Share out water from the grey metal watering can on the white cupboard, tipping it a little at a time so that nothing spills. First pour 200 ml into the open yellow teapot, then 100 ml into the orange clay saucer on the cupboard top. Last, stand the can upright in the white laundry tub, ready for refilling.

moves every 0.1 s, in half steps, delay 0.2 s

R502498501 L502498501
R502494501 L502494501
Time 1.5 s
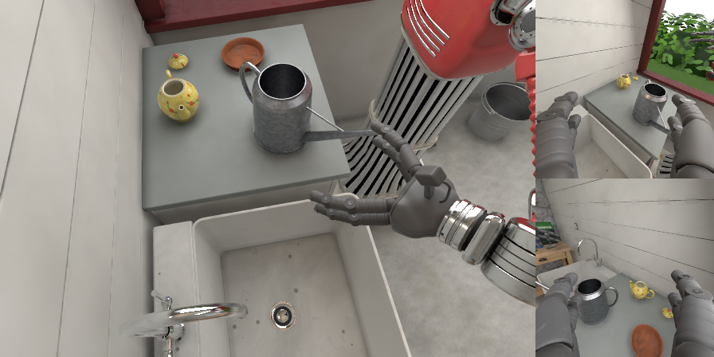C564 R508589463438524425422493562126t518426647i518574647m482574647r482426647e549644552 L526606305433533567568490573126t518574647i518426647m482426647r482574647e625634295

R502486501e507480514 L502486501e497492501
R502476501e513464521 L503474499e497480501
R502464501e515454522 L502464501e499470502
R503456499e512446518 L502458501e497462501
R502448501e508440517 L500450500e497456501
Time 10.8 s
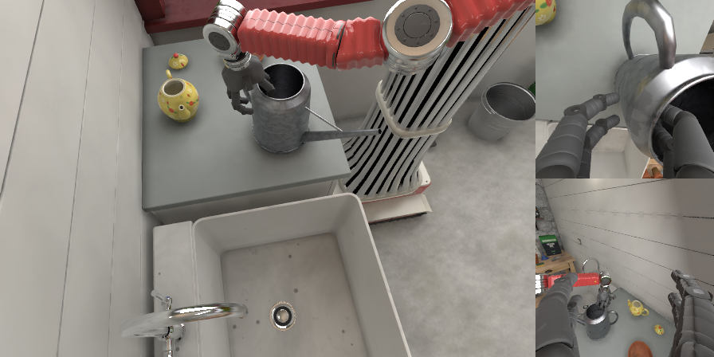C564 R508535463438524425422493562126t518426647i518574647m482574647r482426647e558578565 L483658382513599505593486535024t518526647i518487647m482487647r482526647e553588354

Li500505500m500505500
Li500505500m500505500
Lt500498499i500502499m500502499r500498499
Lt500485496i500517491m500517491r500481494
Lt500498500i500502500m500502500r500499500
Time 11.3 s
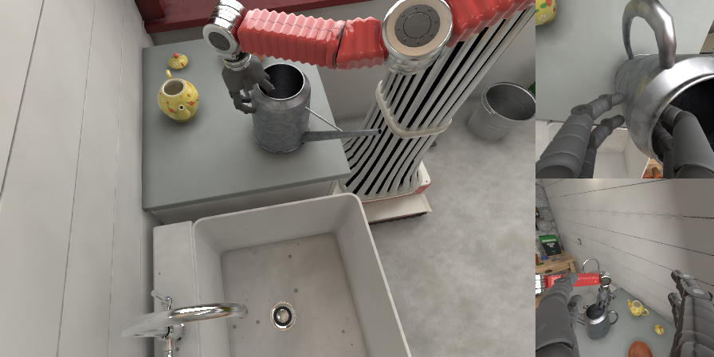C564 R508535463438524425422493562126t518426647i518574647m482574647r482426647e558578565 L483658382513599505593486535017t518526647i518493647m482493647r482526646e553588354

Lt500498501i500498501m500498501r500499501
Lt500501501i500499501m500499501r500502502
Lt500485495i500517490m500517490r500481493
Lt500474488i500534477m500533477r500464482
Lt500471484i500539469m500538469r500461475
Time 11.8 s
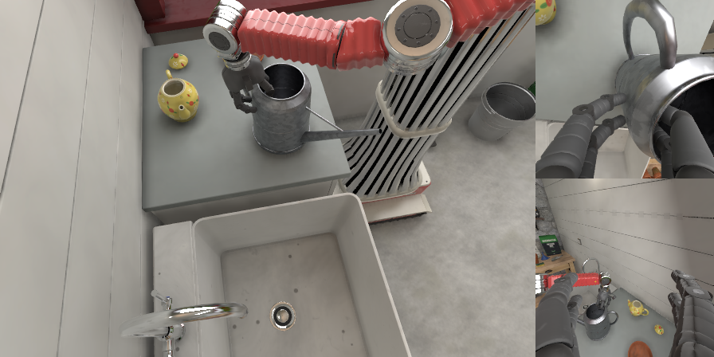C564 R508535463438524425422493562126t518426647i518574647m482574647r482426647e558578565 L483658382513599505593486535006t518518646i518496645m482497645r482517645e553588354

Lt500477487r500466479
Lt500478488m500535471
Lt500479489m500534472
hold
hold
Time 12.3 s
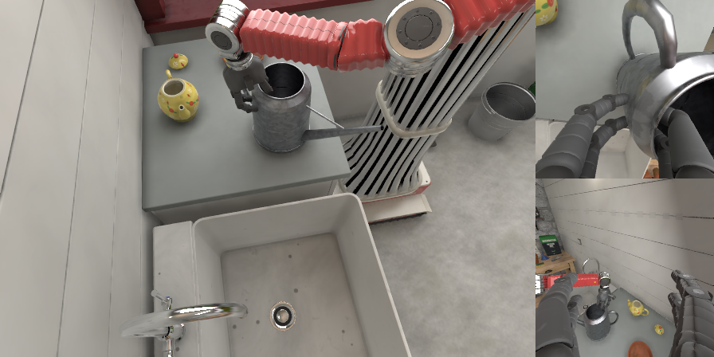C564 R508535463438524425422493562126t518426647i518574647m482574647r482426647e558578565 L483659382511599504593488536000t518513643i518499644m482500644r482513643e553589353

L501486498
L501478498
L500464500
L503454503
L506454502
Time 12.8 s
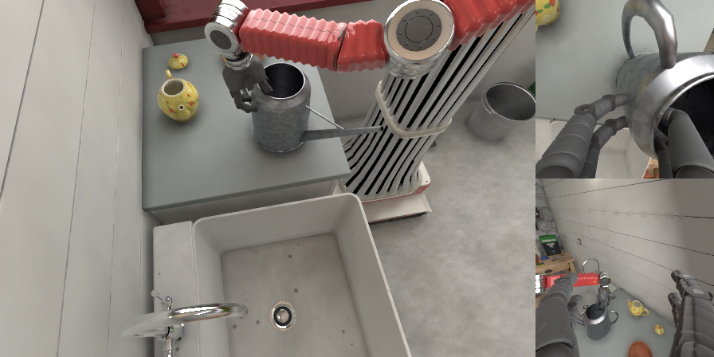C564 R507536463438524425422493562126t518426647i518574647m482574647r482426647e558578565 L482657381511599504593489536000t518513643i518498644m482500644r482513643e554588352

L506458501
hold
L502482501
hold
L504488502502500490500
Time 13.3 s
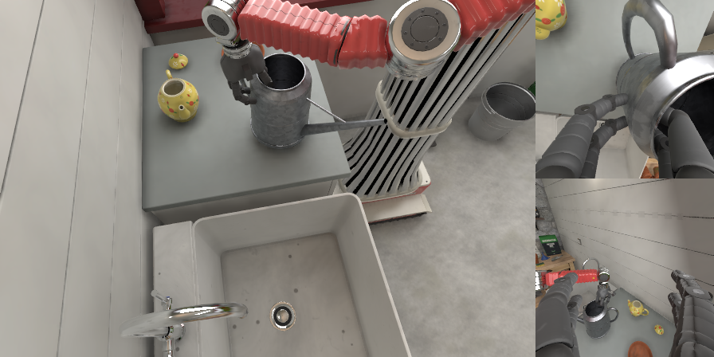C564 R507535463438524425422493562126t518426647i518574647m482574647r482426647e558578565 L482651381510599504593489535000t518512643i518498644m482500644r482513643e553586350

hold
L506488502502500490500
L504488500
hold
L504488500503500493500
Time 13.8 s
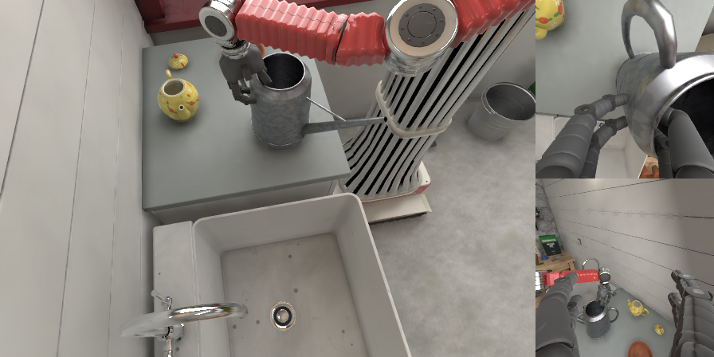C564 R507535463438524425422493562126t518426647i518574647m482574647r482426647e558578565 L482651382512599504593487536000t518513643i518498644m482500644r482513643e553586352

L505486498503498493500t501480490i500537469r500465478
L506486496503496493500
L506484492501492492500
L508484486501488492500
L508480482503482493500e512508483
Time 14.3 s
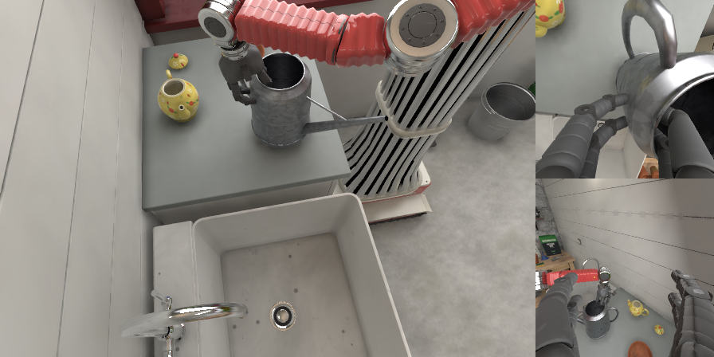C564 R508535463438524425422493562126t518426647i518574647m482574647r482426647e558578565 L483650381513599505591486538000t518513643i518498644m482500644r482513643e553585351

Re503500499 L509480478503478493500e515510480
L511480474501472492500e516502478
L511476470501468492500e517494477
L516480468501466492500e521500472
L516478468503466493500e525500472
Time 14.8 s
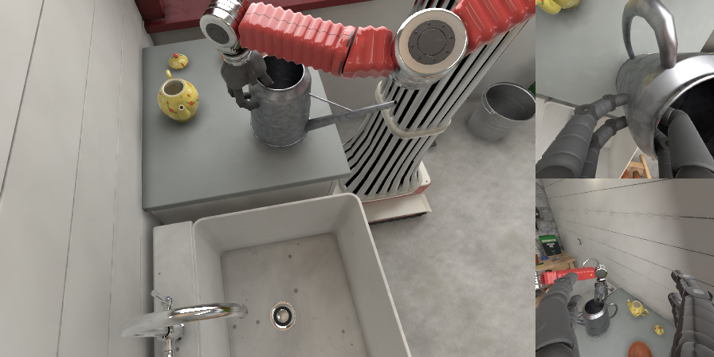C564 R508536463439524425422493562126t518426647i518574647m482574647r482426647e557579564 L484648374511599508580486558000t518513643i518498644m482500644r482513643e556588344

L519480467503462493500e526500470
L520480467503462493500e528502471
L520480469503462493500e528502471
L519480471503462493500e528504471
L521480472503464493500e530504471
